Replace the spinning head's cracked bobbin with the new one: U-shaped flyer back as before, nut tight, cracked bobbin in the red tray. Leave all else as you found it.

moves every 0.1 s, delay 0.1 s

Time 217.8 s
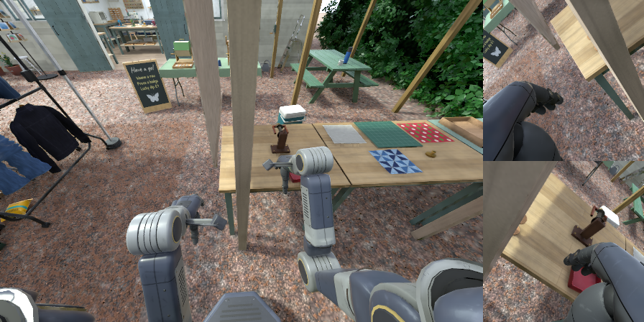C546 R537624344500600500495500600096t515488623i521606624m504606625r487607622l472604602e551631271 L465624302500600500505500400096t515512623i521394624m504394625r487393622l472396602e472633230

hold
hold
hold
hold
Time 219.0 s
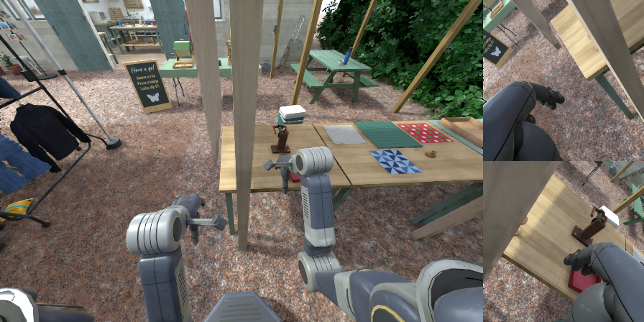C546 R538624344500600500495500600096t515488623i521606624m504606625r487607622l472604602e551632271 L465624303500600500505500400096t515512623i524395624m506394625r489461571l478462565e472633230

Lr501500498l501500498
Rr500497501 Lr500500498l500500498
Ri501500500m501500500r500476499l501488505 Lr500500498l500500498
Ri502500500m502500500r501442481l505457504 Lr500500498l500500498
Rr502439455l507437481 Lr500500498
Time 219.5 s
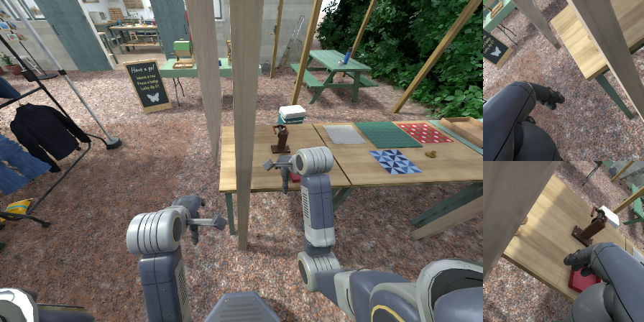C546 R538624344500600500495500600096t515488623i521606624m504606625r487600623l472602603e551632271 L465624303500600500505500400096t515512623i524395624m506394625r490460569l479461561e472633230

Ri502500500r502460450l506449455
Rl502477457
Rr501499488l501498474 Lr500499499
Rr501500497l501500495
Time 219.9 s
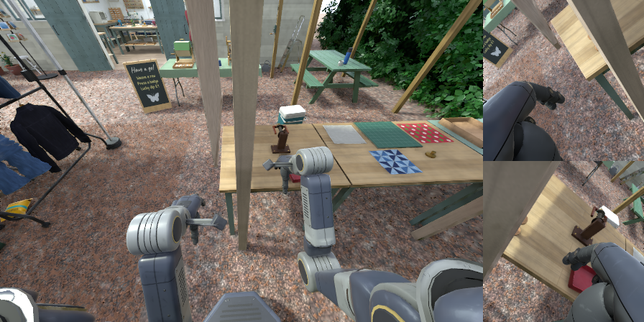C546 R538624344500600500495500600096t515488623i524605624m506606625r489540573l479538568e551632271 L465624303500600500505500400096t515512623i524395624m506394625r490460567l479461560e472633230

Rt500505501i500491501m500494500r501501495l501500496 Lt500495501i500509501m500506500
R499499497501498498500t500512501i500485501m500488500 L499499501500502502500t500488501i500515501m500512500
R498499496501496496500i500486500m500488500 L497499503501504504500i500514500m500512500
R497500494502494494500t500513500i500490500m500488500 L496498506501507507500t500487500i500511500m500512500
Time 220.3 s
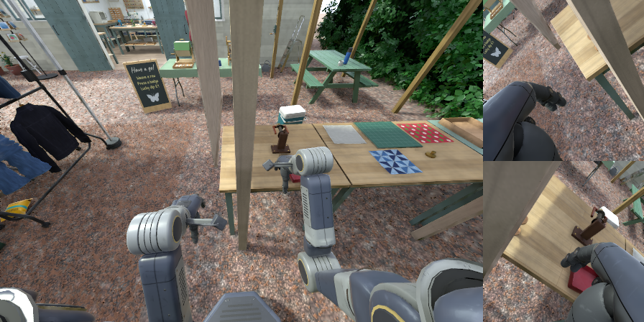C546 R537623344501600500494500600091t515493624i524597626m506601625r490540567l479539560e551632271 L465624303499600500504500400091t515507624i524403626m506399625r490460566l479461560e473633231

R495500492503492492500t500506500m500495500 L495497508501509509500t500489500i500505500m500512500
R495500491504489489500t500507500i500497500m500495500 L494497510502511511500t500493500i500505500m500505500
R495501491504488488500t500503500i500499500m500499500 L494497512502513513500t500495500m500505500
R495501490504488488500t500513500i500494500m500494500r500500499l500500499 L493497512502513513500t500493500i500504500
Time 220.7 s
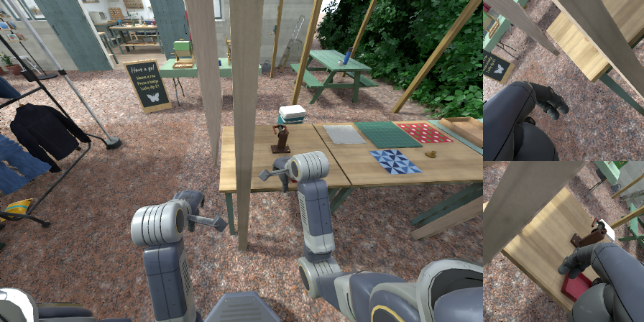C546 R536624341513599505481497598070t515504624i524587625m506590625r491540566l479539559e552633268 L462623307486599503491501400064t515493624i524414625m506414625r490460566l479461560e474632234

R494500489504488487500t500501500i500499500m501499500r499500500l500501500 L493497512502513513500t500499500i500501500m500501500
R494500489504488487500i500501500m501498500l500500501 L493497512502514513500t499500500m500501500
R495501489504487488500i500503500l500500501 L492497512502513513500t500502500i500499500
R495501490504487488500t500498500m500499500 L492497512502513513500
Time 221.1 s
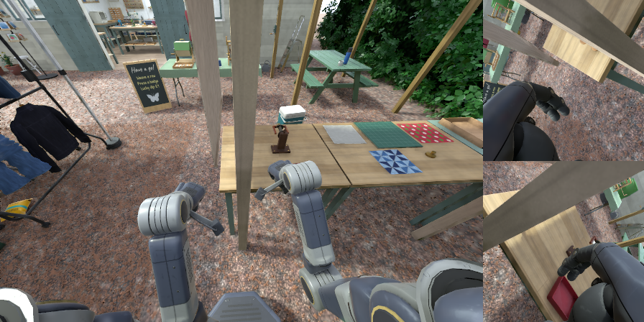C546 R535624338530594515463497593062t515509624i524585625m506587625r490540566l479539559e552635263 L459621313467594510470500405059t515490624i524416625m506415625r490460566l479461560e474632239

R495501490504488487500 L493498512502513514500
R495502489504488487500 L493498512502513514500
R495501489504488488500 L492498511502513513500
R496501489504488488500 L492497511502513513500
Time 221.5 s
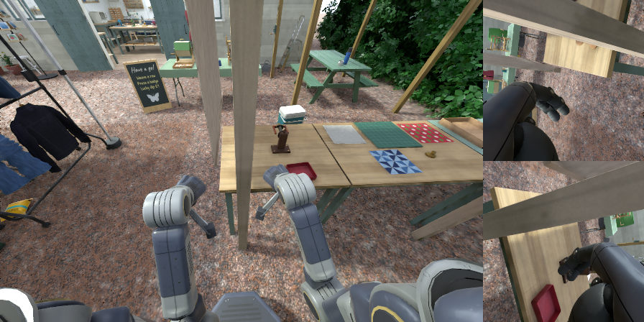C546 R533624334544585528445501584064t515507624i524586625m507586625r490540566l479539560e552636256 L455620320451585521452494412060t515491624i524416625m506416625r490460566l479461560e472633241

R496501489504487488500 L492497512502513513500e499500504
R495502489504487487500 L492498512502514513500
R496502490505488487500 L492498511502514513500
R495501492505488488500 L492498511502513513500
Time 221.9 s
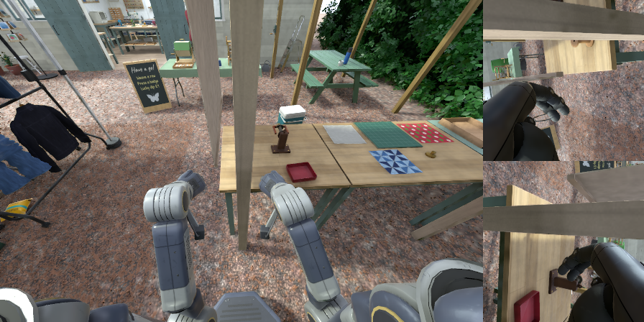C546 R532625330552574542431508572064t515507624i524586625m507586625r490540566l479539560e553637247 L451619326441573534437484424060t515491624i524416625m506416625r490460566l479461560e470633243

R495501493504488488500 L492498511502513513500
R494502495504487487500 L492498511502513513500
R494502497504488487500 L491498512502513513500
R494502498504488488500 L491498512502513513500
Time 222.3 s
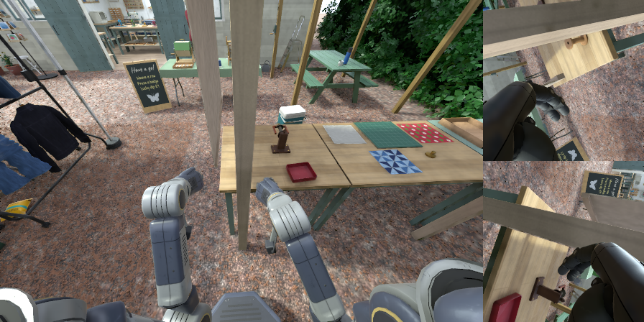C546 R530625328556560558421518558064t515507624i524586625m507586625r490540566l479539560e553638238 L447617332436559548427472437060t515491624i524416625m506416625r490460566l479461560e467634244

R495502498504488488500 L491498511502513513500
R495501498504488488500 L491497511502513514500
R494501498504487488500 L491497511501514514500
R495502498504487487500 L491498512501514513500
